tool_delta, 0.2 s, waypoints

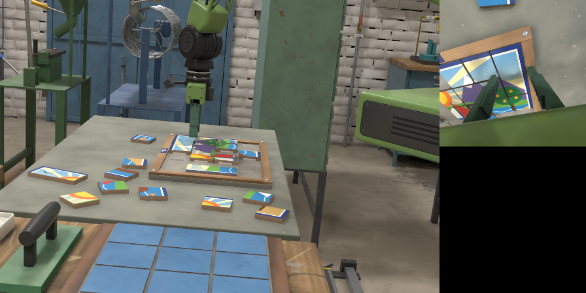R -41 366 1642, 0 100 0, 3 0 100, 59. Base. Camera 391, 2 24 97, 100 -8 0

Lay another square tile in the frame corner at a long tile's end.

R532503491500500505500 B500500500
